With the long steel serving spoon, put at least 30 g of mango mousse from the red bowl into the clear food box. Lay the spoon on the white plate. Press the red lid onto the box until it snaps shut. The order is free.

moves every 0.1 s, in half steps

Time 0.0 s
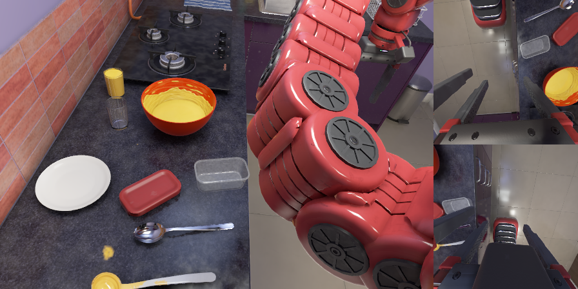C545 R590603402500600500600500494080e620538362 L560603412500600500400500506080e542538366

R502498496 L502498496500500500460
R507498499500502500500 L504494502502502499460
R518498503500504500500 L505490509506504498460
R540500510500508500500 L505482527512508495460
R565500517500514500500 L505474546519510491500
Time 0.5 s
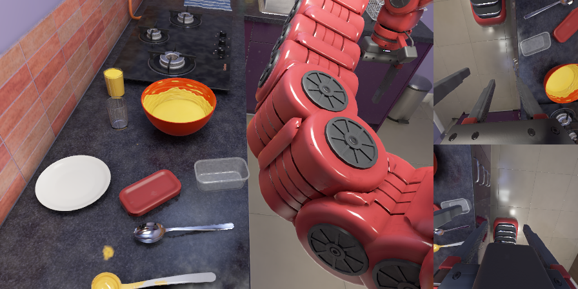C545 R593603403500600499600500491080e621538363 L561602414502600503400501508040e541537366

R594502522500520500500 L499470565526514488500
R616502526501524502500 L486472581535514485500
R632504526501526502500 L463486588539512487500
R639504522500528500500 L442504588543508491500
R634504516500528500500 L420530573540504497500
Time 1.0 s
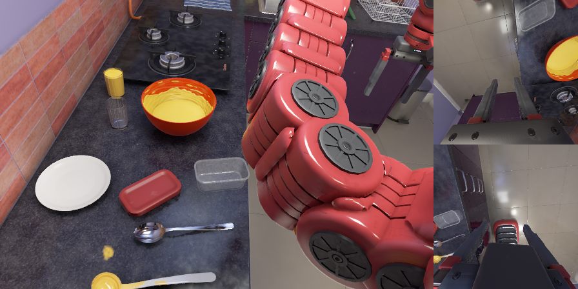C545 R616604408500600500597500476080e636540364 L556600430510596525402506517036e535540366

R624504511499526498500 L404554552535498504500
R599504507499520498500 L405566528525496507500
R568502502499514498500 L420566506515496511500
R543500500 L437556494511496512500
R528500499500506500500 L444552488506496513500e549644489
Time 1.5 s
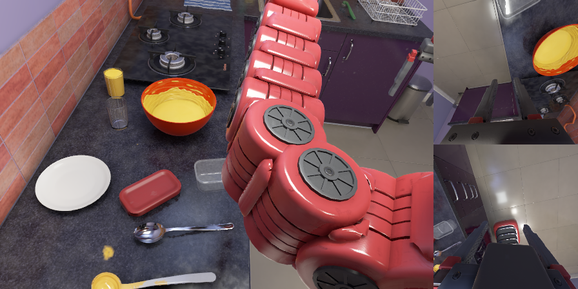C545 R631605410500600499594500465080e647541364 L541611435505593537402499517036e527549361

R520498498 L445560477503496513500e577664491
L425582460499492517500e594662486
L409608436490488522500e605650480
L404628412484488527500e612638479
L409632396479494534500e609624482
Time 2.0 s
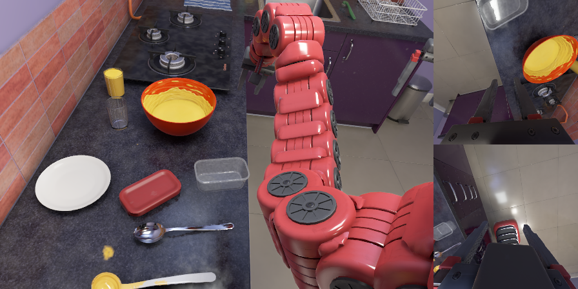C545 R633605410500600499593500463080e649542364 L531622431496592538402489516036e541574358

L422622390476500537500e598612481
L431610388473504539500e585600476
L439596385472508541500e571584469
L444586387470512542500
L448574389469516540500
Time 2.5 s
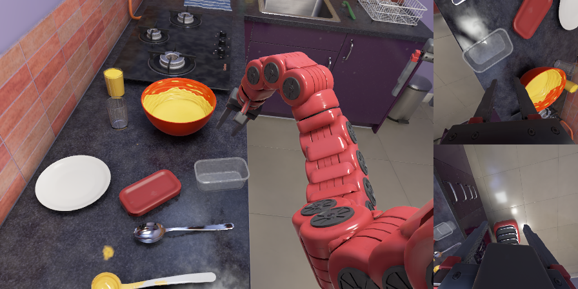C545 R633605410500600499593500463080e649542364 L516645408473594523408468523036e557593352

R500498497 L455566391468518539500
L459554398466520537500
L464548404465520536500
L469540410464522534500
L472534416462524533500
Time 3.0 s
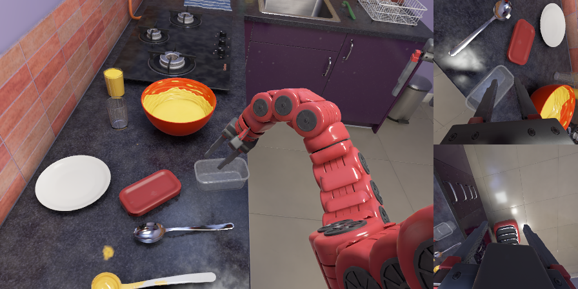C545 R633605410500600499593500463080e649542364 L509655391455589509420456540036e566605344

L474528419464524532500
Re500490500 L475522423464524529500e516538473
L478520426464524529500e521542463
L479518431463524527500e518544463
L480516435463524527500
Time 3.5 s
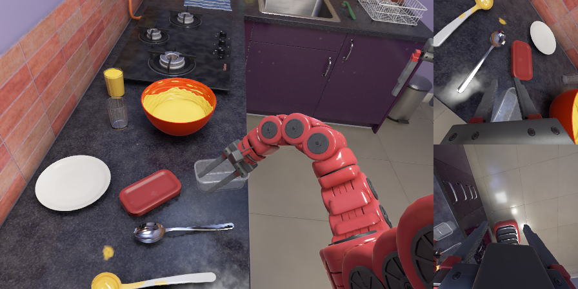C545 R633605410500600499593500463080e649541364 L504661376439579497437455563036e571614336

L481512442461524526500
R500498497 L482510444460522524500
L484510445459522523500
L485510449460522521500
L485508452460522521500
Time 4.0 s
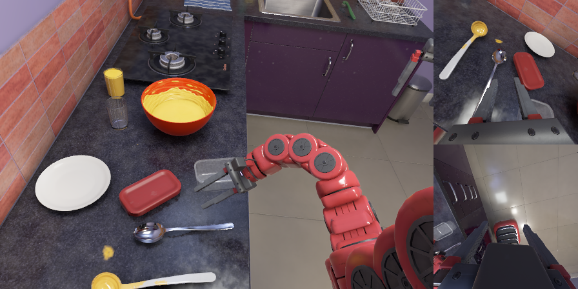C545 R633605410500600499593500463080e649541364 L501664365425565487457467584036e573623330

L486506457459522520500
L487506458457522521500
L487506464457522521500
L488506468459520520500
L489504475462520517500
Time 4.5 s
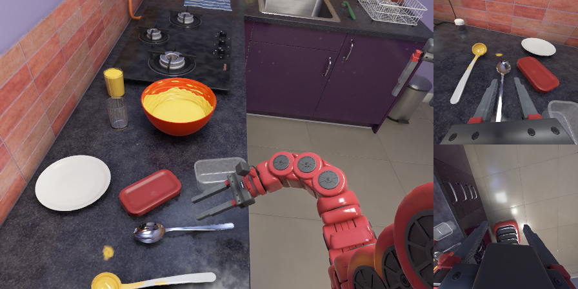C545 R634605410500600499593500463080e649541364 L498665358415550483473487595036e574630323

L489504481466518516500
L494504487474516512500
L495502491482512510500
hold
hold
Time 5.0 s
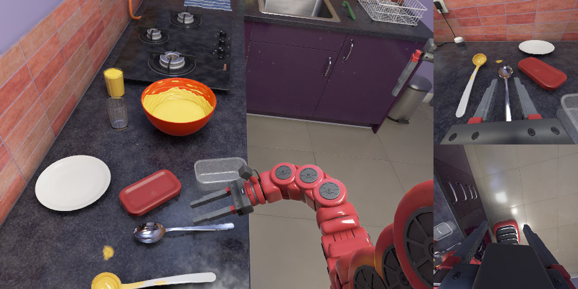C545 R634605410500600499593500463080e649541364 L497666356410541484482499598036e573634320

L499498498
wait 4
R499496496 L499496498
hold
R500496494 L500496497
hold
hold
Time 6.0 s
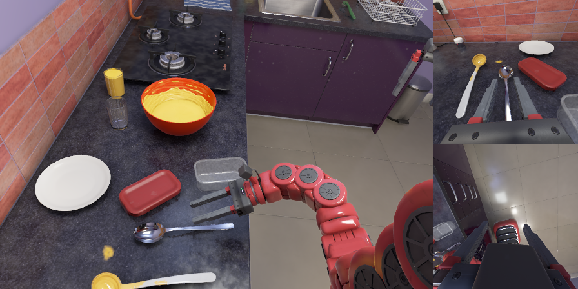C545 R633605410500600499593500463080e649541363 L497666356410541484482500598036e573634319

R499498496
L499498498
hold
L497502497
L495510497
L490526495
L485544492
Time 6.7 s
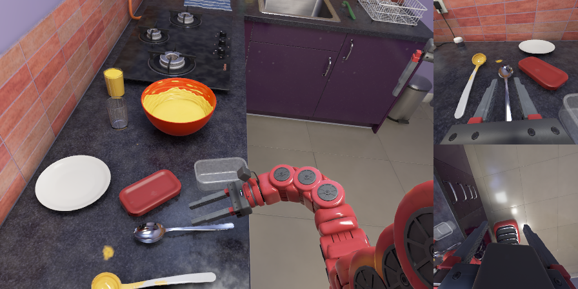C545 R633605410500600499593500463080e649541363 L496668356410540484482500598036e573635319

L482556492
L481564490499502498500
L484562490
L488554492
L495544494
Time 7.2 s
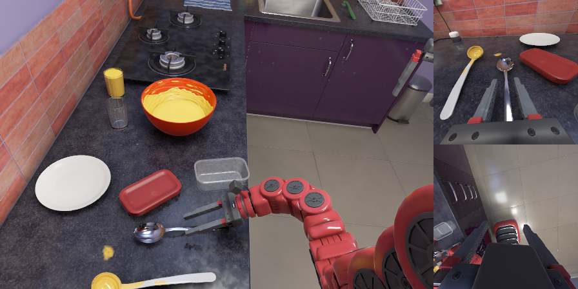C545 R633605410500600499593500463080e649541363 L493678355410540484483500599036e568639319

L499536496
L500528497
L499518498
L499512498
hold
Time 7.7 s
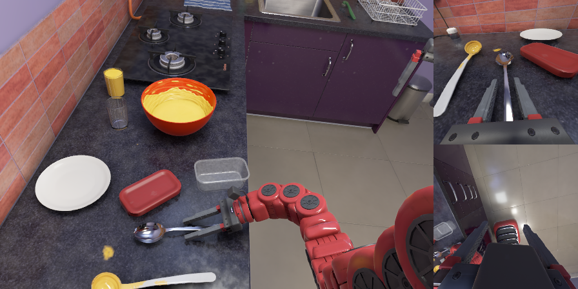C545 R633605410500600499593500463080e649541363 L493684354410541484483500599036e567640319

hold
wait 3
L500502500
L500504500
hold
hold
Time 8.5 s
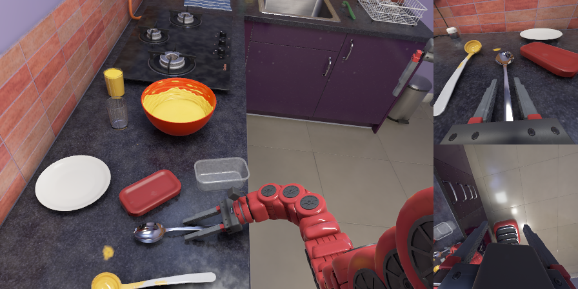C545 R634605409500600500593500463080e649541363 L493685354410540484483500599036e567640320

hold
L499500498502500499464
L500494497
hold
L499492498
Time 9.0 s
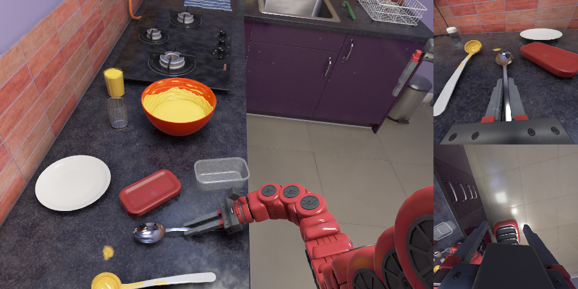C545 R633605410500600499593500463080e649541363 L493684354410541485483500599011e567640319

hold
hold
hold
hold
L500498500
hold
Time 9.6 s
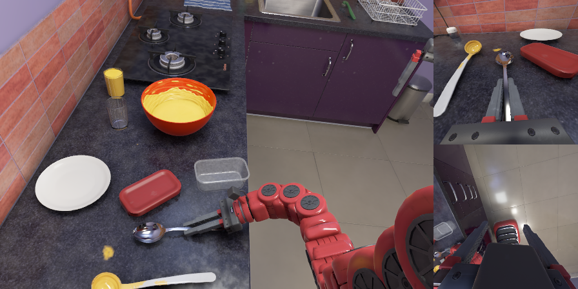C545 R633605410500600499593500463080e649541363 L493684354410541485483500599011e567640319

hold
hold
L500490497
L500478500
L499460508500504500500e511486504
L496442522499508498500
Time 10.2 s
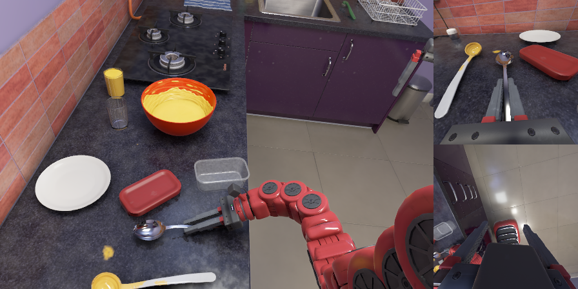C545 R633605410500600499593500463080e649541363 L493682355410541485483500599011e568640319

L491426545499518498500
L487416570497528497500
L485412595496538495500
L484412615496544493500
L486414629496550493500
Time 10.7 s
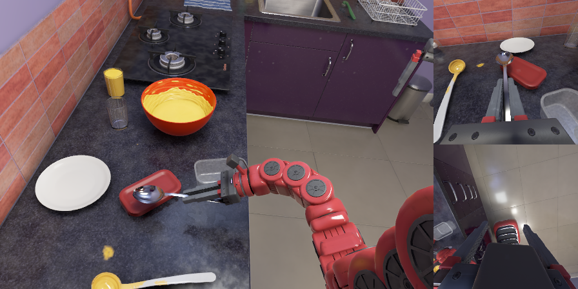C545 R633605410500600499593500463080e649541363 L491666371411545503504502600011e569634321

L488414632496552493500e497450545
L493414634496554493500
L497414630498554491500
L500414630498554491500
L503416631498554491500
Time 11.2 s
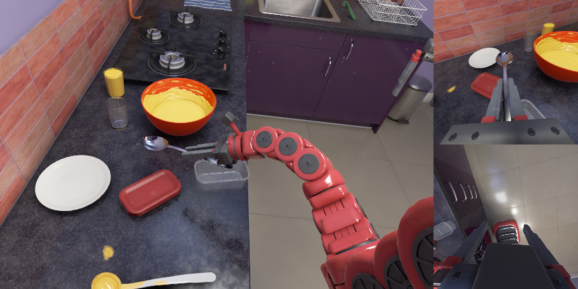C545 R633605410500600499593500463080e649541363 L490650397420552531538504592011e568623331

L509422628498554491500
L512430625498554491500
L515446614498550491500
L515458602499544493500
L515470580500536494500
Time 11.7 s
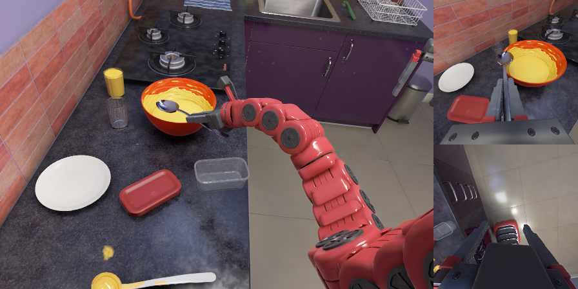C545 R633605410500600499593500463080e649541363 L492639419437557553566503575011e562611341

L511480555502526496500
L508490530
L506494513500508497500
hold
L503498500
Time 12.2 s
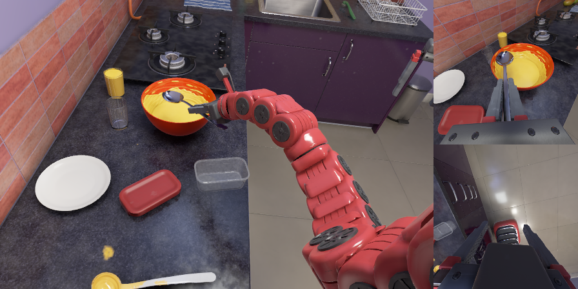C545 R633605410500600499593500463080e649541363 L493638425442557558572502569011e558608343

hold
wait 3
R500500497
R500504497e500506503 Le500496503
R500510497
R500518497e497520503 Le502504506
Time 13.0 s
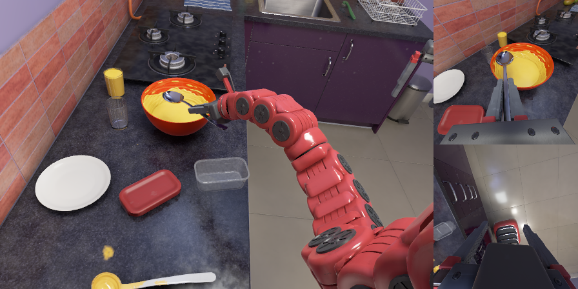C545 R633606410500600499593500463080e649542363 L493638425443558558572502569011e559608343

R500524497
R500530497e497532503 L500496497e502516509
R500532497e497536503 Le501518510
R500538497e497542503
R500540497e497544503
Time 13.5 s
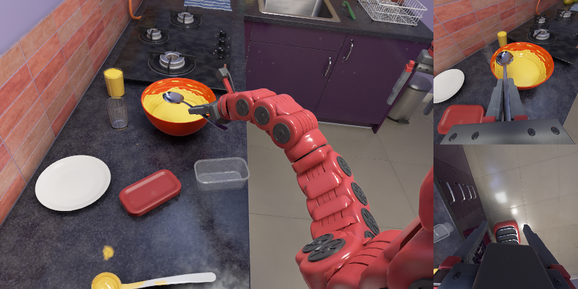C545 R633613410500600499593500463080e649548363 L493638425443558558572502569011e560610345

R500542497
R500544497e497546503 L499492498501500502500e498520510
R500544497e497546503 Le495518510
R502544496e497550503 L500500497e499518508
R500542497e497546503 Le501506504
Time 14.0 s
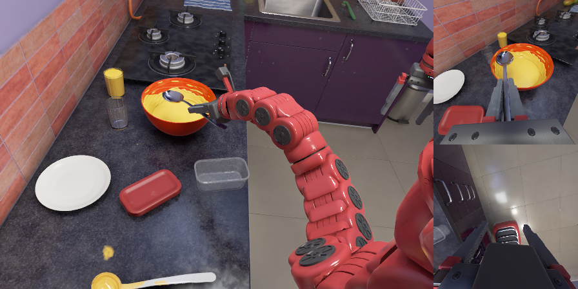C545 R633621410500600500593500463080e649556363 L493638425443558558572502569011e560613346

R500542497e497544503 Le502502506
R500536497e497538503 Le498500504
R500532497e498534501 Le498506507
R500526497e498526504 L499496498
R500520497e500520503
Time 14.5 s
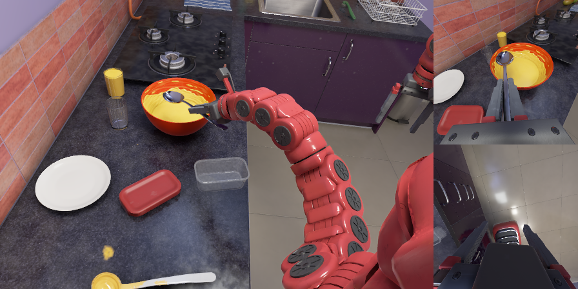C545 R633628410500600499593500463080e649564363 L493638425443558558572502569011e561614347

R500514497e498514504
hold
hold
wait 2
L501498504499502498500
L505498514496504495500
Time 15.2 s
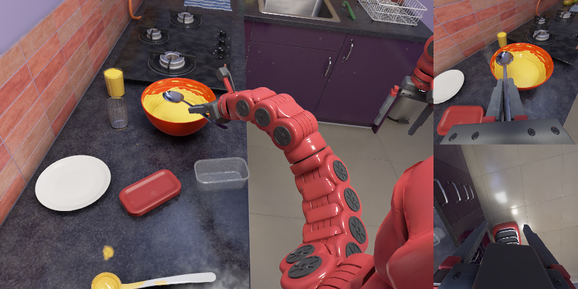C545 R633630410500600499593500463080e649566363 L493638425443558558572502569011e560615347

L508498527491510489500
L513498539485516486500
L515506548479522479500e411468538
L515512553476524476500e386462546
L509528550471522473500
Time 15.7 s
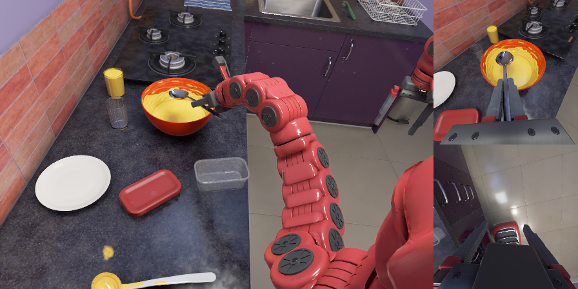C545 R633630410500600499593500463080e649566363 L495639434454568557579501562011e549610354

L502546541465518472500
L492566531461512471500
L483580517459506472500
L475574511465500475500
L477564510473498478500
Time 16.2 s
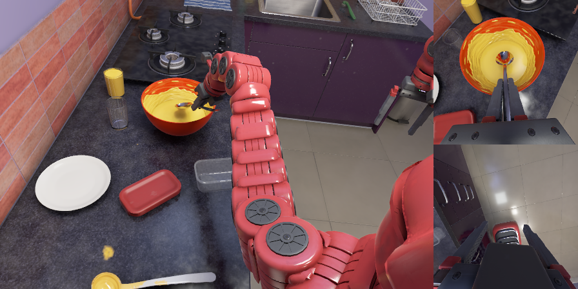C545 R633630410500600500593500463080e649566363 L494651442471587541584503554011e523598364

L478552511481496482500
L483548517
L484542522500496494500
L484530527512498505500
L481520530523498514500
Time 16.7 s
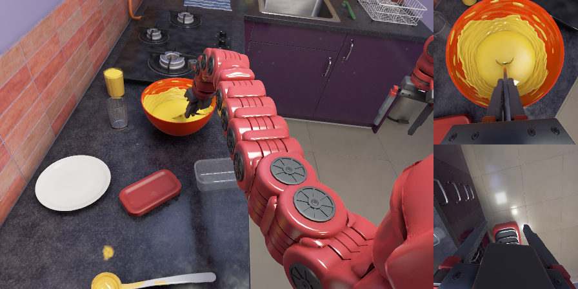C545 R633630410500600499593500464080e649566363 L490661446477591534583500556011e517589374

L480502528531500521500
R500496494 L481488527538502525500
R502498496 L490476525541502525500
R500498497 L493466522544502526500
L496454517545502527500
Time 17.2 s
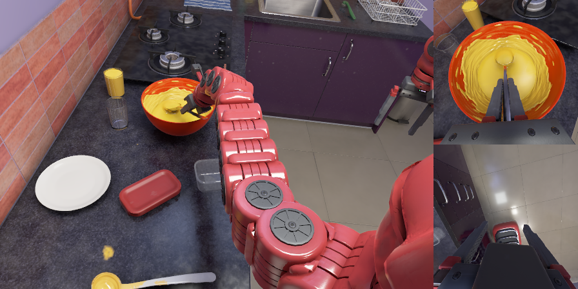C545 R633630410500600499593500463080e649566363 L486660451463576553583501556011e517599365

R500498497 L501454507544502526500
L506454495540500524500
L512452489538500522500
R503498497 L517452485534500521500e578578453
L514456480530500519500e596578461
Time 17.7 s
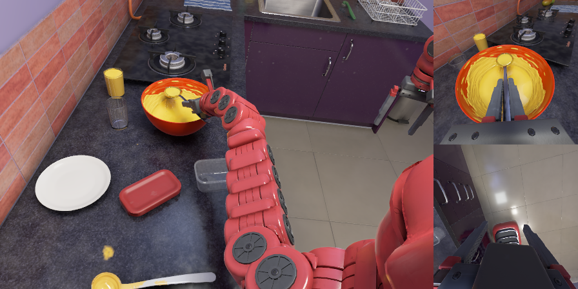C545 R633630410500600499593500463080e649566363 L487652452454553571584499555011e526614353

L512466471526498517500e603572468
L509478468520496517500e594560476
L505490469515496514500e571546483
L506494479509498511500
L504498486
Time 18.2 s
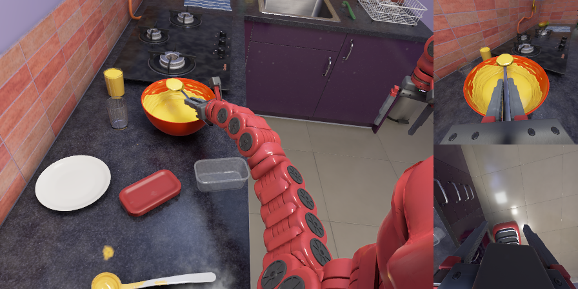C545 R633630410500600499593500463080e649566363 L489648448449539577583499555011e542624348

R500498497
hold
hold
hold
L500496497
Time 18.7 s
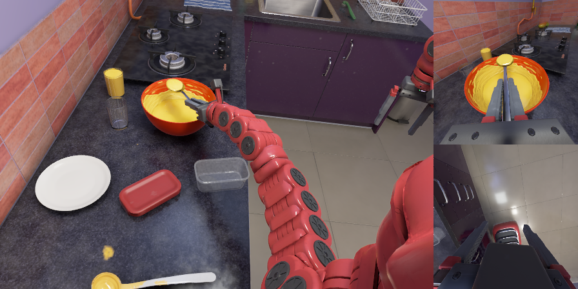C545 R633630410500600499593500463080e649566363 L489648447449538577583500556011e543625348

hold
hold
hold
hold
hold
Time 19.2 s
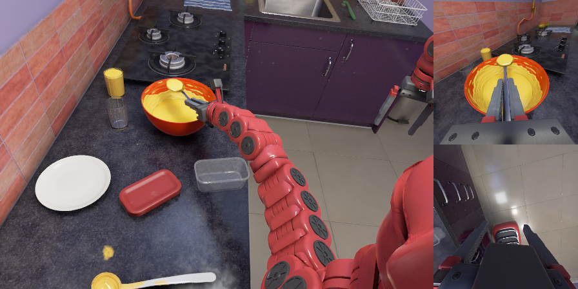C545 R633630410500600499593500463080e649566363 L489648447449538577583500555011e543625348

hold
hold
hold
hold
hold
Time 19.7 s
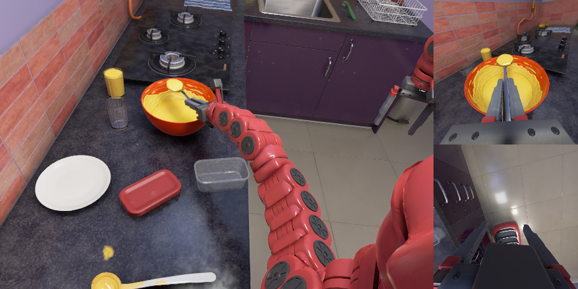C545 R633630410500600499593500463080e649566363 L489648447449538577583500555011e543625348

hold
hold
L502494496
hold
hold
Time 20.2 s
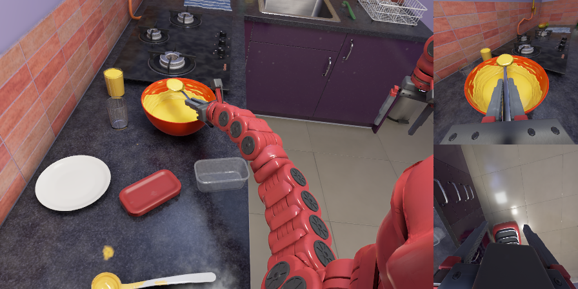C545 R633630410500600499593500463080e649566363 L489648447449538577583500555011e543625348

hold
hold
L511496491500498500500
L524494482500494500500
L546492468500488500500e578516495
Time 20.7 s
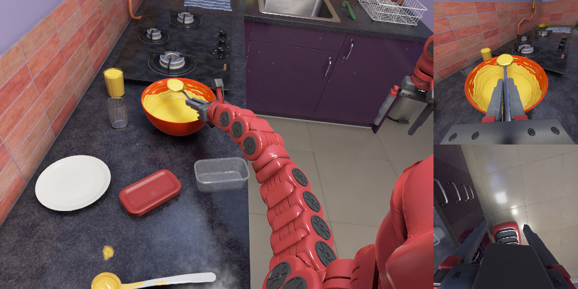C545 R633630410500600499593500463080e649566363 L490647446448538577583500556011e545625347

L570492452500482500500
L592488435500476500500
L609486421500472500500
L614490408500468500500
L612496397501466502500
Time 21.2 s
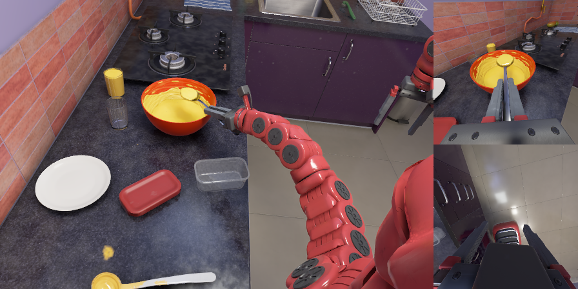C545 R633630410500600499593500463080e649566363 L506647435439539569574500567011e569628342

L608502392501466502500e614550442
L601512388501468502500
L595522387501468502500
L587534384501468502500
L583548382500468500500
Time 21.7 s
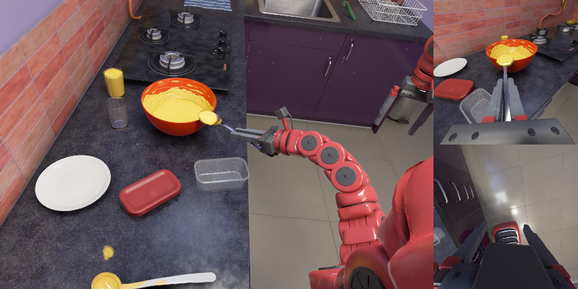C545 R633630410500600499593500463080e649566363 L526651414426539555559500581011e588636330

L574554382500470500500
L566554387500472500500
L554550397501476502500
L542540418500480500500
L528528438500484500500
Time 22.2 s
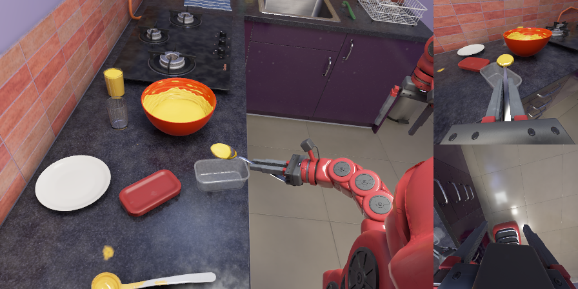C545 R634630410500600499593500463080e649566363 L538661394418539541545500589011e597644316

L517516464
hold
hold
hold
hold
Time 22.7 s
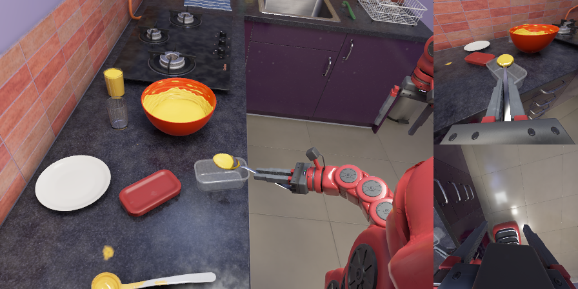C545 R633630410500600499593500463080e649566364 L540663389416539538541500591011e598645314

hold
hold
L500498500
L500500500
hold
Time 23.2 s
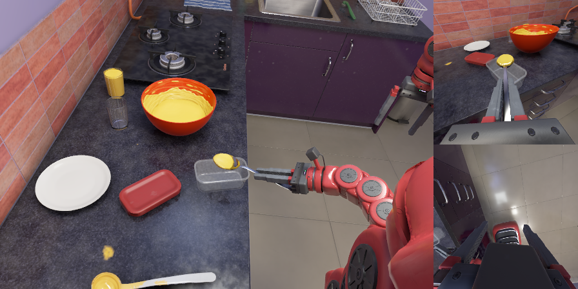C545 R634630410500600499593500463080e649566364 L540663390416539538541500591011e598645315

hold
hold
hold
L501496507523490490500
L505496517548478479500
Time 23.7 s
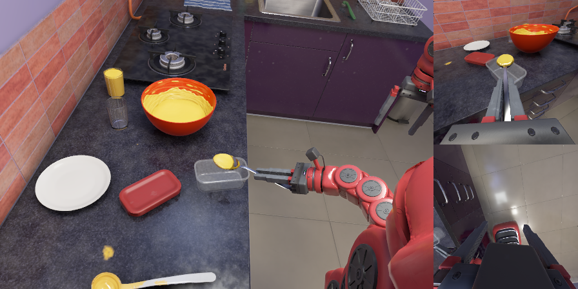C545 R633630410500600499593500463080e649566364 L540664390416539538540498592011e598645315

L508492530580464464500
L509488540605452453500
L506480543621444444500
L500472540631440441500
L494466529634438438500e493486538
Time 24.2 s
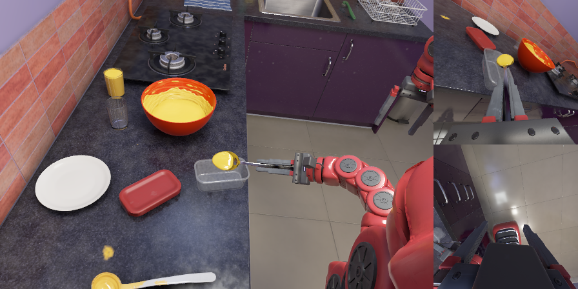C545 R634630410500600499593500463080e649566363 L542662397416540538503434575011e596645323

L489462518636438439500
L486458505636438439500
L482456495631440441500
L481460487618444447500
L481466482599452455500
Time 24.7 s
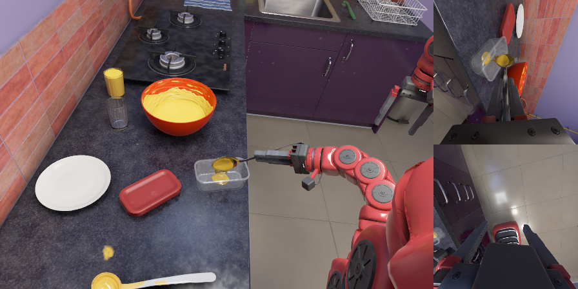C545 R634630410500600499593500463080e649566363 L539655399417540539454412492011e595644325

L487478485568468472500
L491484489539482484500
L495472494
L497460497
L500480497
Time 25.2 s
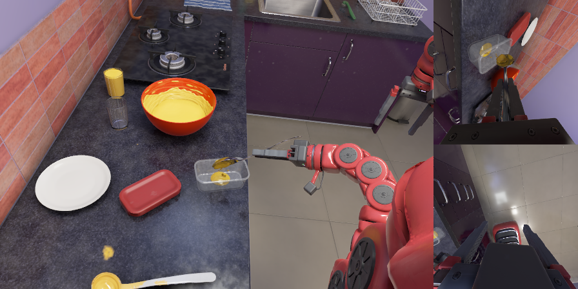C545 R633630410500600499593500463080e649566364 L537650397417539539446426460011e594643325

L500508497
L500504497
L499484498e507488505
L499490498
L499510498
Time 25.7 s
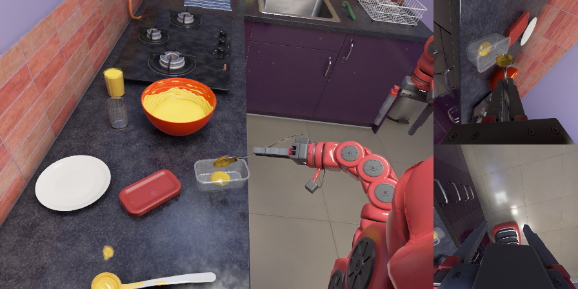C545 R633630410500600499593500463080e649566363 L538649397416539539447426460011e595642325

L497504497
L500486497
L500492497
L500510497
L499504498
